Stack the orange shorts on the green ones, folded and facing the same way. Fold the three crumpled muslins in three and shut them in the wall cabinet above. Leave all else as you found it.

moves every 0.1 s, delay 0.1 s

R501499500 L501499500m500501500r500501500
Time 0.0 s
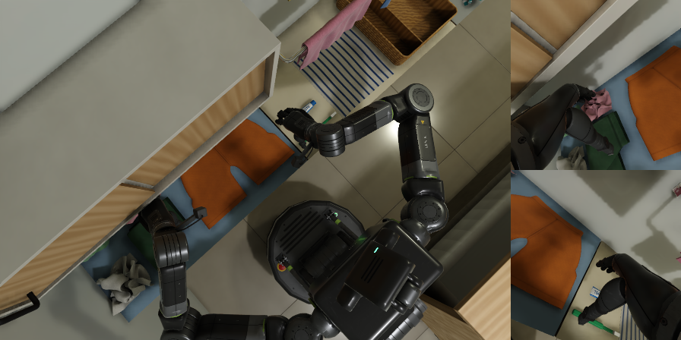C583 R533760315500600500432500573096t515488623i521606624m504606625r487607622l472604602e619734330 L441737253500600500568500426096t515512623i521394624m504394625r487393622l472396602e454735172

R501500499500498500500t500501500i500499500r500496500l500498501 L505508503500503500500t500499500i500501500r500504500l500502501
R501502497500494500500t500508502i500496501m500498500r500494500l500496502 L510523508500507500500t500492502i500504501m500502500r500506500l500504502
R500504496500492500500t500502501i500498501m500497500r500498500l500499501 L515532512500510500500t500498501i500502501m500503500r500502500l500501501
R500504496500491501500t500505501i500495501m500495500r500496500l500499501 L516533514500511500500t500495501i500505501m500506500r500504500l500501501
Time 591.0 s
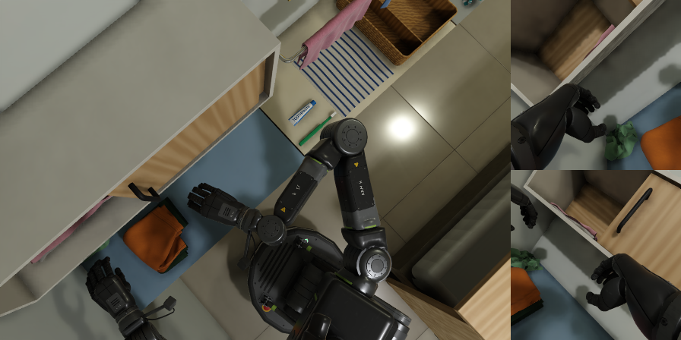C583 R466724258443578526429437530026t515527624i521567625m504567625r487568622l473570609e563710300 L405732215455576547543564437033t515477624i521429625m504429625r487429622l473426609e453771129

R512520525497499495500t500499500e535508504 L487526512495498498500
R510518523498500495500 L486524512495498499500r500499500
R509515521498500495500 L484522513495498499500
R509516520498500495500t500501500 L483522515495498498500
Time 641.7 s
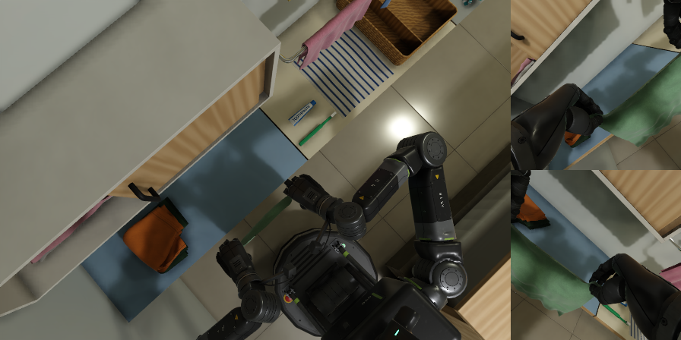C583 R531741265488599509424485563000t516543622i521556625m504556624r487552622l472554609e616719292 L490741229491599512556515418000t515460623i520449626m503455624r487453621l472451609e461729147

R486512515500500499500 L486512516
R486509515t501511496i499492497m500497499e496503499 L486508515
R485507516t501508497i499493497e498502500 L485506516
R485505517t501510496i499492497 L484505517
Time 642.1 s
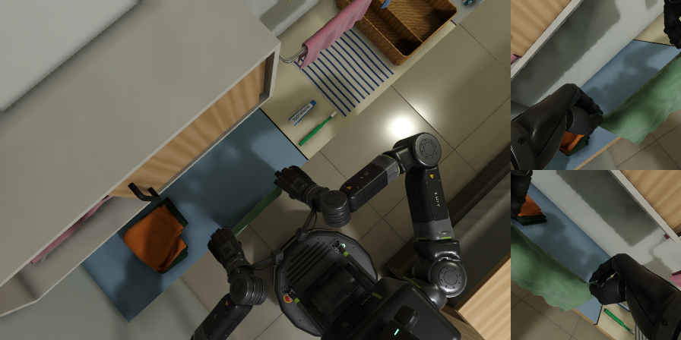C583 R524747272490599509423487563000t515543622i521556625m504556624r487552622l472554609e615722292 L483747236492599511556514418000t515460623i520449626m503455624r487453621l472451609e461732148

R485505517t502513495i499490497m501496499 L484506517
R484505518t501508497i499493498m501498499 L485506517e503508509
R485507517t501510496i499492497m500497499 L485506517
R486508516501500502500i500492497m500497499r500499500 L485507516502500501500
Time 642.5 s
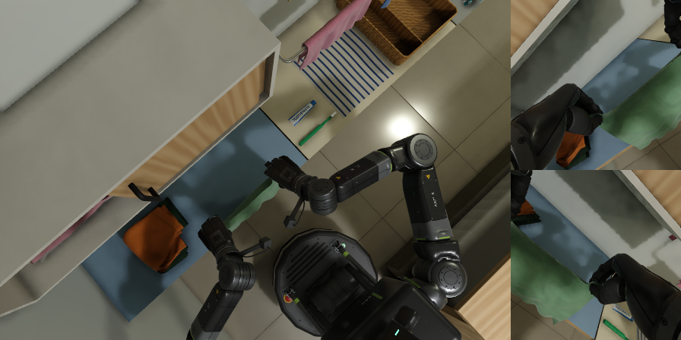C583 R517750280490599509423487563000t515543623i521556625m504556625r487552622l472554609e612724291 L476750243492599511556514418000t515460623i520449626m503455624r487453621l472451609e462734151

R486509516502500503500t501509497 L485509515503500502500
R486511515503500503500t501511496 L486511515503500503500
R487512515503500503500t502514494i499490496m500496498 L486511515503500503500
R487512515502501504500t502517493i499488496m500495498l501499500 L487512515503500502500
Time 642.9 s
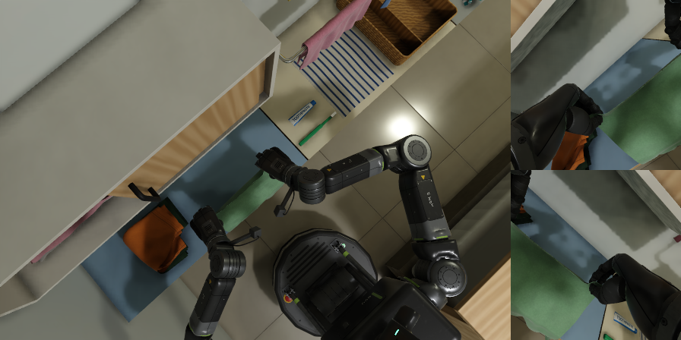C583 R511755287487599511424483562000t516543623i522556625m504556625r487551622l472554609e610727291 L470754251490598514556517419000t515460623i520449626m503455624r487453621l472451609e463737153

R487511514502500504500t501509496i499492497m500497499 L487512514504500502500
R488512513503500503500e495507498 L487512513504500503500
R488511513504500504500t501510496e496506498 L488512513504500503500
R489511513504500505500e497508498 L489511512505500503500
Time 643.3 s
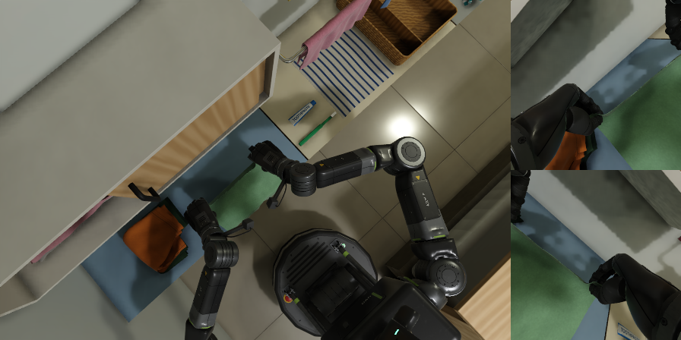C583 R505759293483598513425478562000t516543623i521555625m504555625r487551622l473553609e608731290 L464759257487598518555522419000t515460623i520449626m503455624r487453621l472451609e464741155

R490511513504500505500t501512496i499491497m500497499 L489511512505500503500
R490511512504500505500t501510497i499492498 L490511512505500504500
R489511512504500505500i499492497 L490510511506500504500
R490510511504500505500t501511496r500499500l500499500 L490511510506500504500
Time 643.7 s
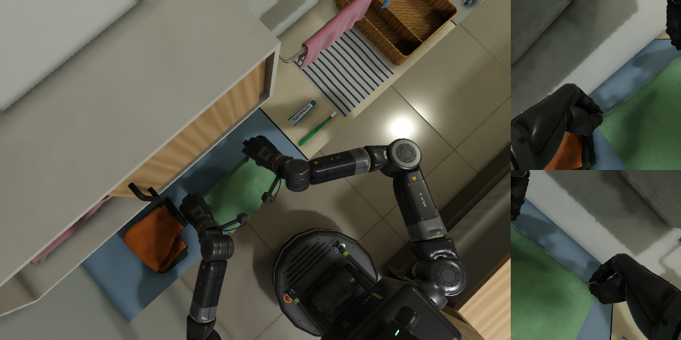C583 R499765300476595520426469560000t515543623i521556626m504555625r487551622l473553609e607734289 L458765263482595525553530421000t515460623i520449626m503455624r487453621l472451609e466744156

R491510510504500505500i500491497m501496499 L490510510505500504500
R491510510504500505500 L491510510505500503500
R492510509503500505500 L492509509505500503500
R495506506502500503500 L495505505
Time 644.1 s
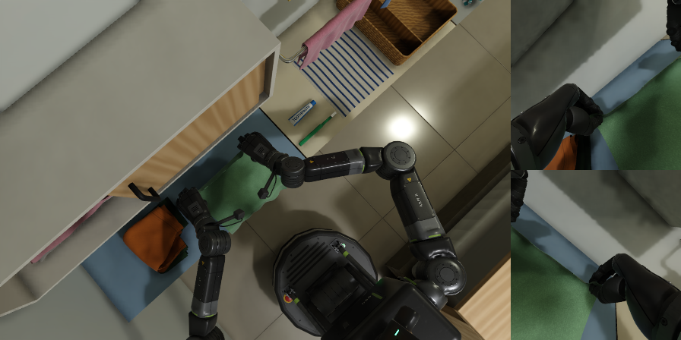C583 R495770305470592525429461558000t516543623i522555626m504555625r487550622l473552609e606739288 L454770268478592532552539424000t515460623i520449626m503455624r487453621l472451609e467749156

Rr500499500 L498501501
R501498499 L500498500501500501500
hold
hold
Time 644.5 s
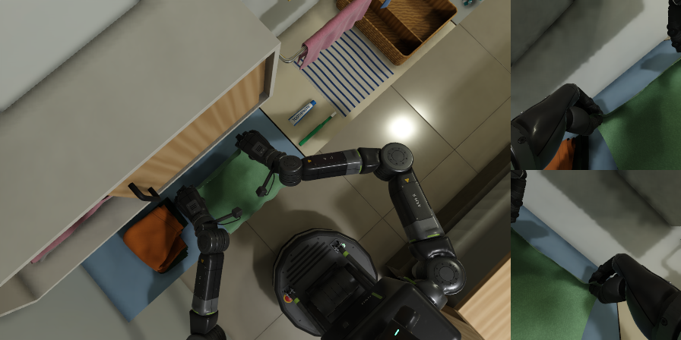C583 R493772306468591526430458558000t516543623i522555626m504555625r487549622l473552609e605741287 L452772270476591535551542425000t515460623i520449626m503455624r487453621l472451609e468750156

hold
hold
hold
hold
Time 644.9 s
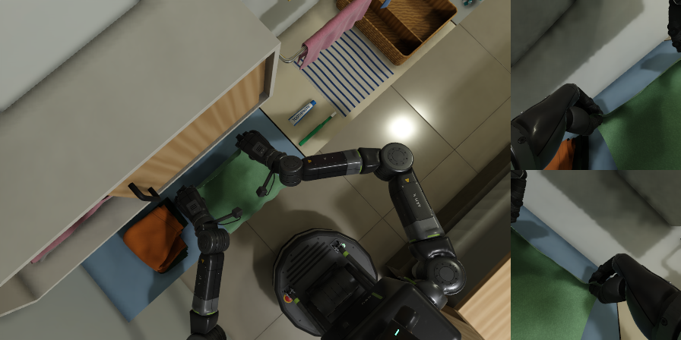C583 R493772306468591526430458558000t516543623i522555626m504555625r487549622l473552609e606741287 L452772270476591535551542425000t515460623i520449626m503455624r487453621l472451609e468750156

hold
R500498500501500501500 L499498501501500500500
R499499501502500502500 L497498503502500501500
R498499502 L496499505
R498499502501500502500 L496499505502500502500
R498498502502500502500 L496499505502500502500
